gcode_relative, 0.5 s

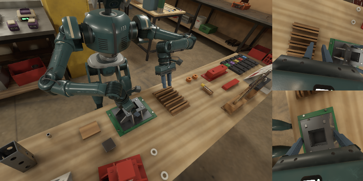R 473 -6 76, -8 49 -87, 99 16 0, 104. L 450 212 157, 48 8 -88, 16 -99 0, 28. Base. Camera 851 -211 651, -60 34 -72, 40 91 10

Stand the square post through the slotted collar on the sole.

T1 G91 G1 X0.5 Y-0.5 Z17.1 A0.0 B0.0 C0.0 S109.8
